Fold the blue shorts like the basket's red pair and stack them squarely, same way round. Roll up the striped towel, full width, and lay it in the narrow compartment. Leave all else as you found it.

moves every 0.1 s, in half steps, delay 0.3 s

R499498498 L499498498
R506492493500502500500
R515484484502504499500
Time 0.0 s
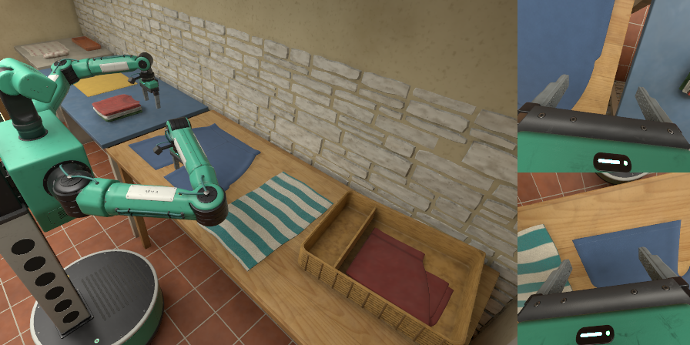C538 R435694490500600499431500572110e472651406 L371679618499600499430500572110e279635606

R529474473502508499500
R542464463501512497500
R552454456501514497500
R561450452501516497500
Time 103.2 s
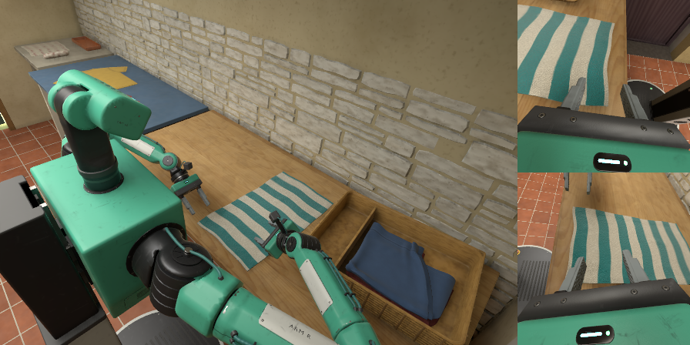C538 R511689413454556569566468568060e555641286 L455708456558556441428502431058e340644514

R485498487492502511500
R492500493496500506500
hold
R497498499500500500500
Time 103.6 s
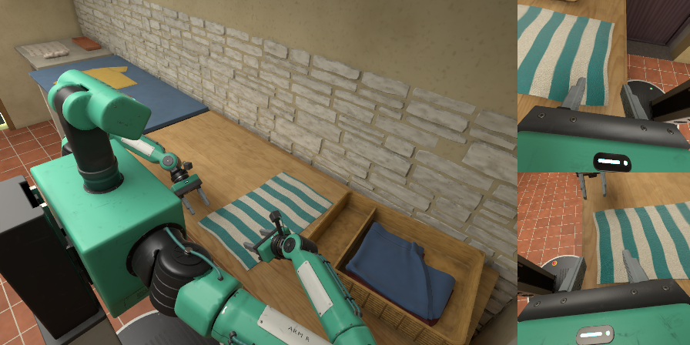C538 R504689407445556561572494570060e554641284 L455708456558556441428502431058e340644514

hold
hold
R498504501 L499500498
R498512501 L501504497499500498503
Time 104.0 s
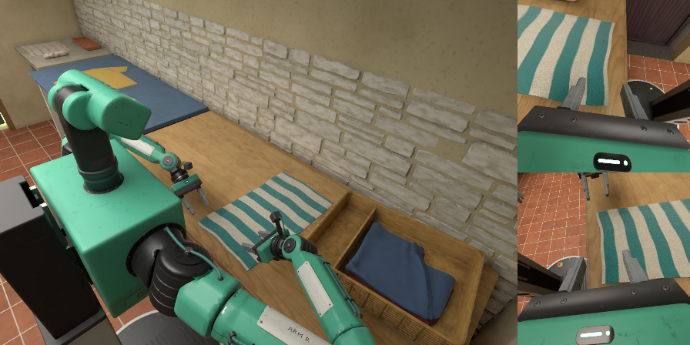C538 R503689406443556561572498570060e554641284 L455708456558556441428502431058e340644514

R497522504 L502510499
R495532504 L504514498
R494540507 L504518498
R496546506 L504520498
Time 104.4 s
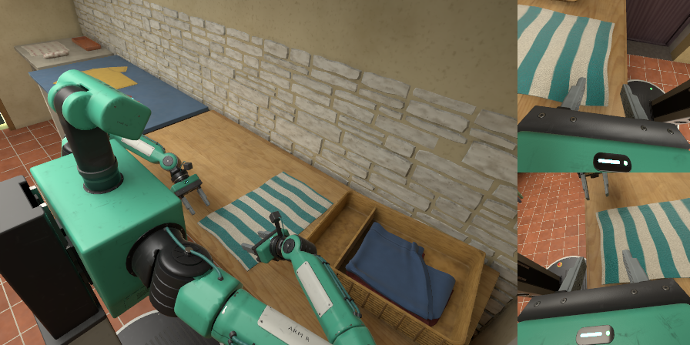C538 R503690406443556561572498569060e554641284 L455708456558556441428503431058e340644514

R495548504 L504522498
R495550504 L502522499
R497548504 L500522500
R496548502500500500503 L500522500
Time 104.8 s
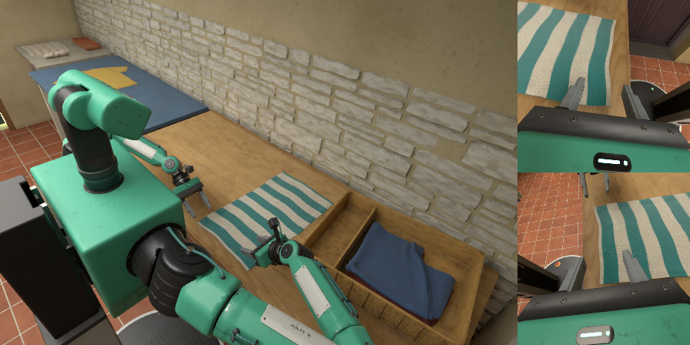C538 R502699408443556561572498569060e556645287 L456712456558556441428503431061e342646514

R498548501 L499522498
R500548500 L499520498
R497546499 L499520498
R499542498 L499518498
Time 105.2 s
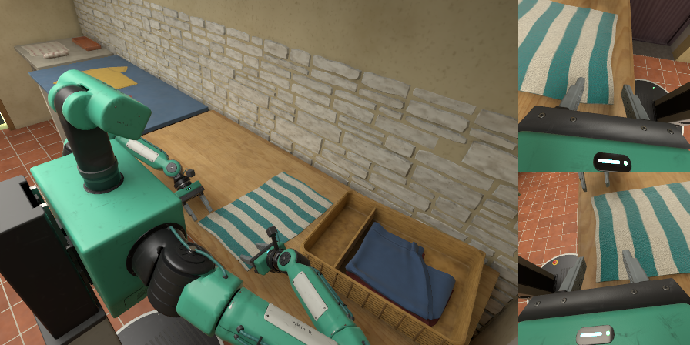C538 R502709409443556561572498570063e556650290 L457717456559556441428503431061e343649515

R499534498 L499514498
R499526498 L500510500
R500514500 L498506501
L497502499
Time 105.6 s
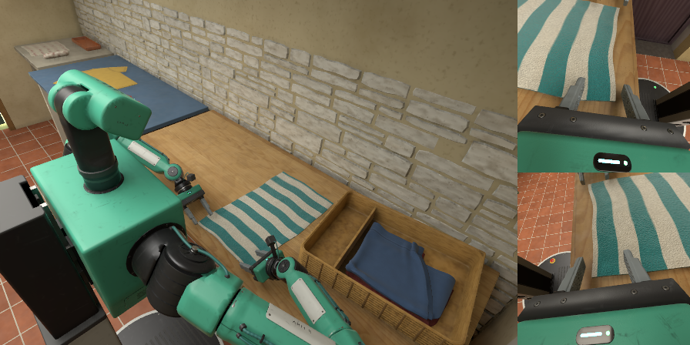C538 R502719409443556561572498570063e556654292 L457721456558556441428503431061e344651515

hold
L499500498
hold
hold
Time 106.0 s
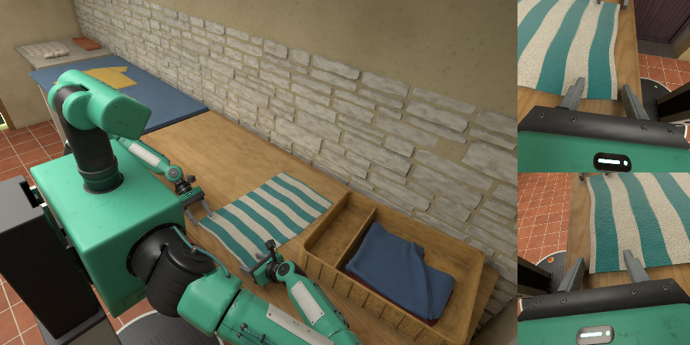C538 R502723409443555561572497570063e556656293 L457723456559556441428503431061e345652515

R499504498 L499504498
R499508498 L499508498e508500503
R499508498 L499508498
R499508498497500499492 L499506498501500502495
hold
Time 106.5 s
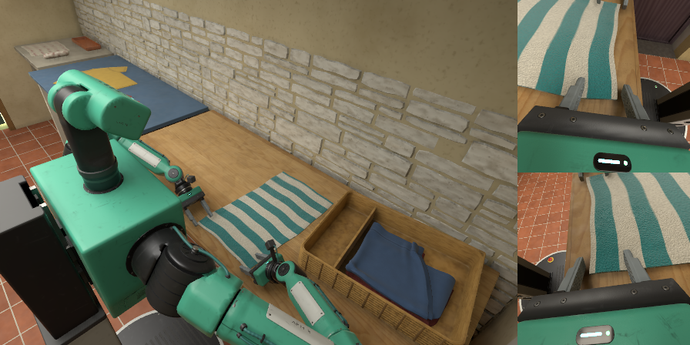C538 R502723409443555561572497570063e556656293 L457724456559556441428503431061e345652515

hold
L500506500499500503497
hold
hold
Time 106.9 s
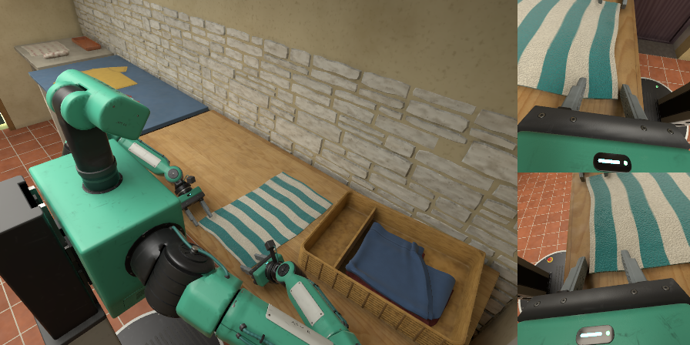C538 R502723409443555561572497570056e556656293 L457724456559556441428503431056e346651515

R500508500498500501490 L497506499501500502494
R500508500498500501490
hold
hold
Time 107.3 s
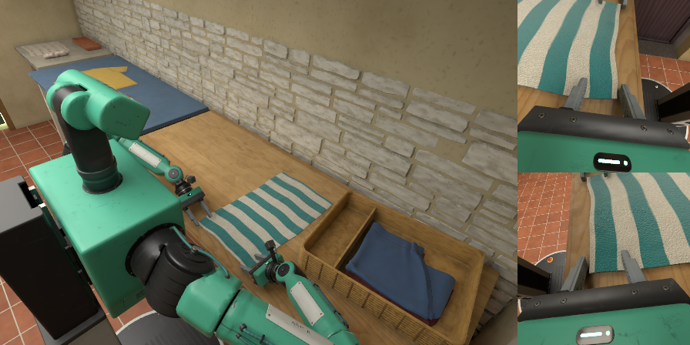C538 R502723409443555561572497570056e556656293 L457724456559556441428503431053e346652515

R496508497496500500500
hold
hold
R500498500500500500503 L500500500500500500500
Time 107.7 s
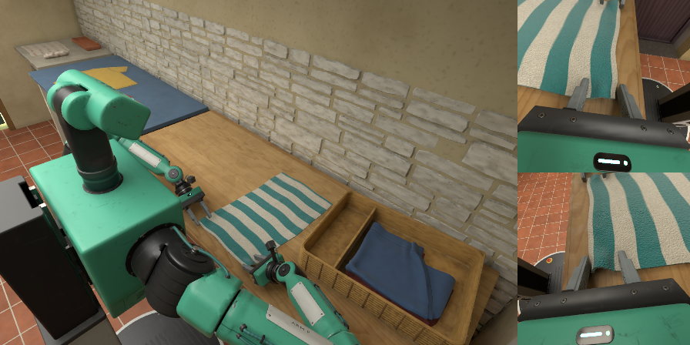C538 R502723409443555562572496569046e556657293 L457724456559556442428504431047e345652515

hold
hold
R497500499 L497500499
hold
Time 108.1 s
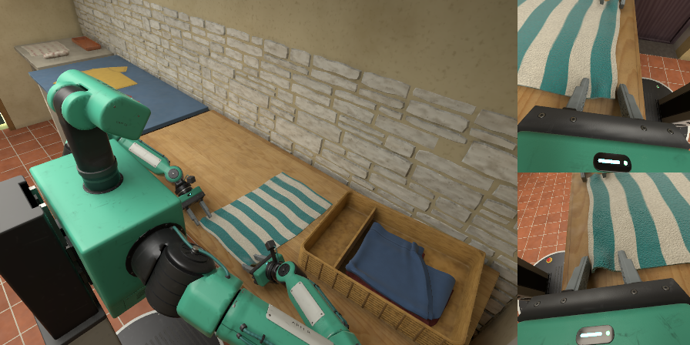C538 R502723409443555562572496569049e556657293 L457724456559555442428504431047e345652515

R496502497498500501492 L497502499501500502494
R497504495 L496504497499500503500
R497508495496500500500 L496506495498500505500
hold
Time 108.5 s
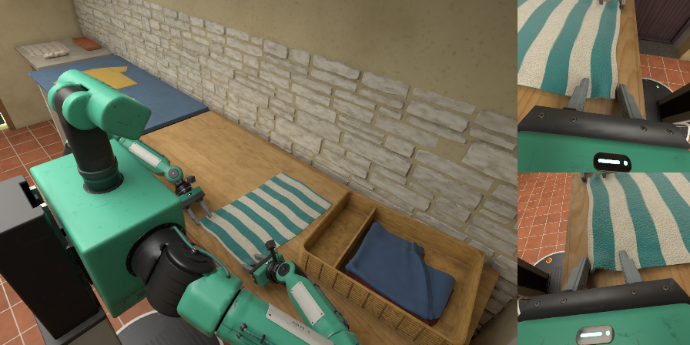C538 R502723409444555562572496569049e556657293 L457724456559555442428504431047e345652515

R497508495496500500493 L496506497499500503493
hold
R497508495496500502492 L496506497501500502492
hold
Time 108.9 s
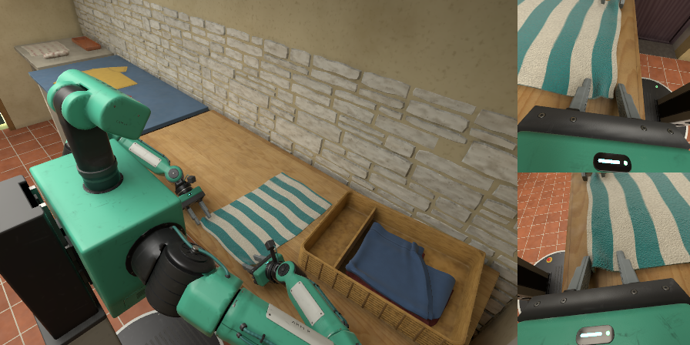C538 R502723409444555561572496569035e556656293 L457724456559556442428503430035e346651515

R497508495496500502492 L496506497499500503493
hold
R497508495496498500491 L496506497500502504490
hold
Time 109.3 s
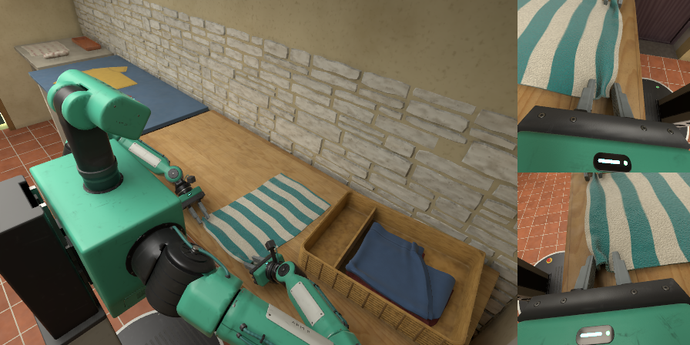C538 R502723409444555562572496569020e556656293 L457724456559556442428504430022e345651515

R497508495496500500494 L499508498501500502493
R497508495496500500494 L499508498501500502493
L496508497501500502494
L498508496501500502494
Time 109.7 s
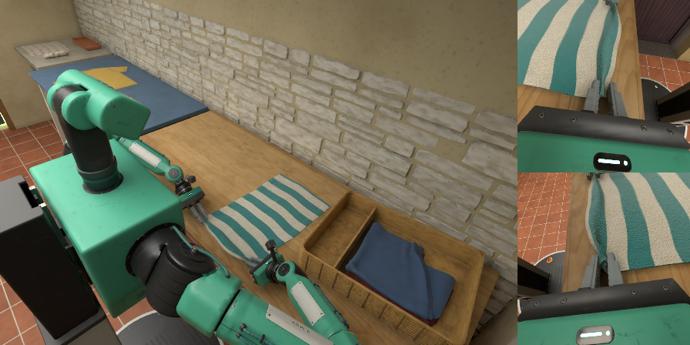C538 R502723409444555561572496569008e556656293 L457723456559556441428503431012e345651515

L496508497
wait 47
R502494499 L500490500
R506476504 L502472504
R513452509499500498500 L510450511503500501500
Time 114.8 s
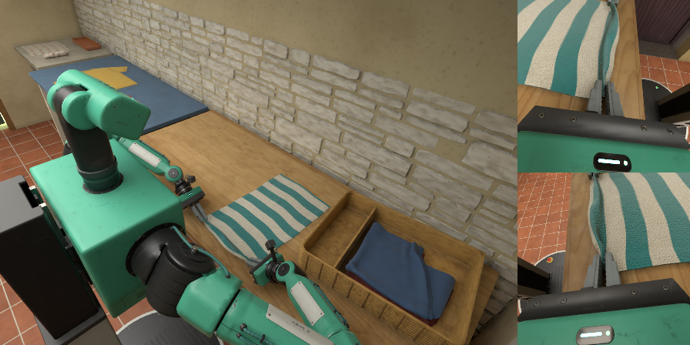C538 R502723409444555561572497569007e556656293 L457723456559555441428503430008e345652515

R517436512503500496500 L512434516504500498500
R519426513 L515426517
R521424517503500496500 L516426519503500496490
R525424519505500496500 L520424524505500496500
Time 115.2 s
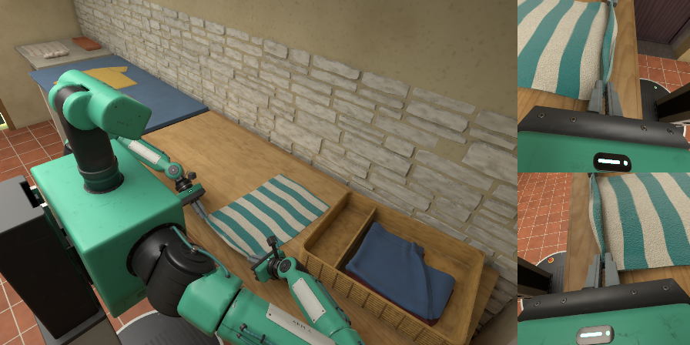C538 R503718410444556561572497569006e556654293 L458718457559556442428503430006e345649515

R525426521506500495500 L523426525506500493500e502472504
R525428519507500492500 L523428525507500492500
R525426521507500492500 L523426525509500491500
R528426522509500491500 L523426525509500491500
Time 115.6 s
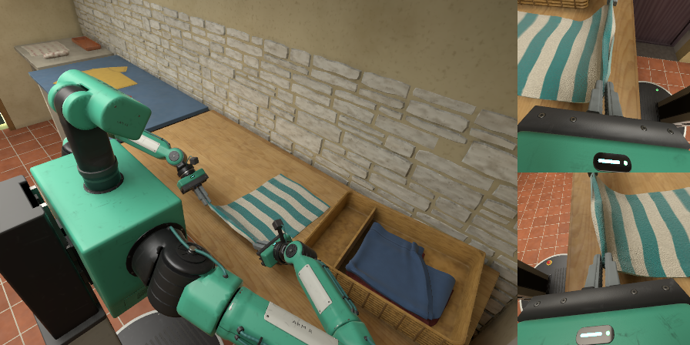C538 R508702414445556562572493569006e557649292 L462703462560556443428506430005e343643515

R528426522509500491500e508476507 L523426525508500489500
R525428521508500489500 L523428525510500489500
R525424521510500489500 L521426526512500488500
R523424520512500488500 L520424524512500488500
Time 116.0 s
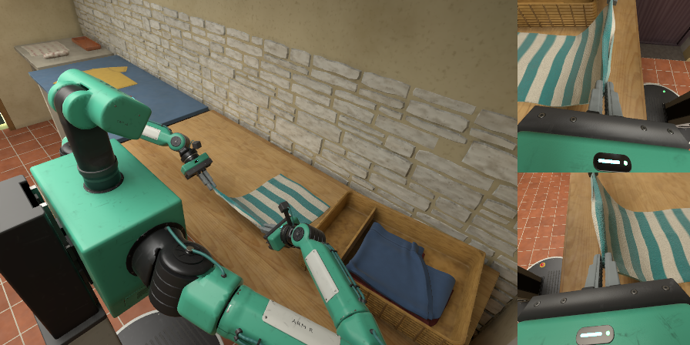C538 R514687419448555565571486569006e558645292 L467687467563556446429513431005e343638516

R521424517514500487500 L519424522514500487500e506474504
R521424517515500484500 L518424520515500484500
R521422517516502482500 L517422518516500482500
R520422515518502481500 L517422518518500481500
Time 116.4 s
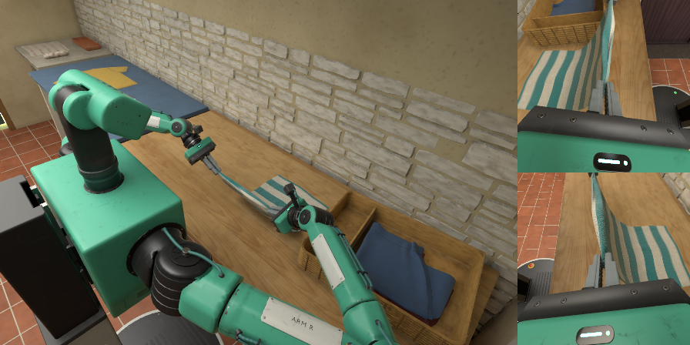C538 R519672424452554569569476568006e560640294 L472672472567555450430524433005e344635517

R518418516519500480500e503476507 L516420519521500479500
R518420514521500479500 L515420517522500476500
R518420514522500476500 L515420517524500476500
R517424512524500476500 L514424516524498476500
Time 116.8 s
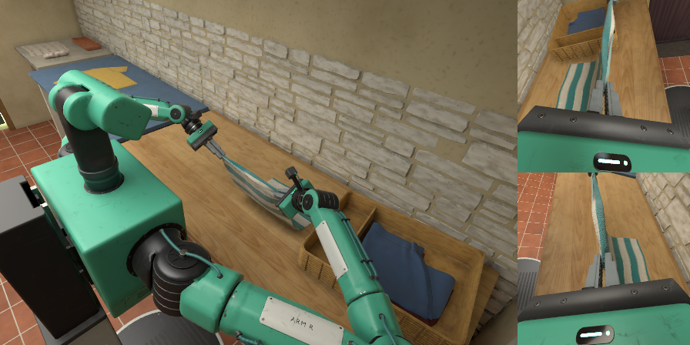C538 R523656428459552575566460564006e560637295 L477656476573552455434539436005e345630517

R517426512522500476500 L513426514522498476500
R512440507519500480500 L510440511519500480500
R507456506515502484500 L506456508515500484500
R504476503 L502476504508500489500
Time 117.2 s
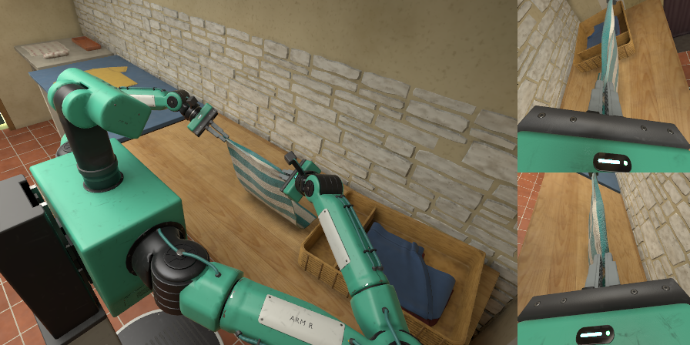C538 R526640432466545582558441556006e561633296 L480640480581546464442559444005e345626517

R502490499 L498490501
hold
hold
hold
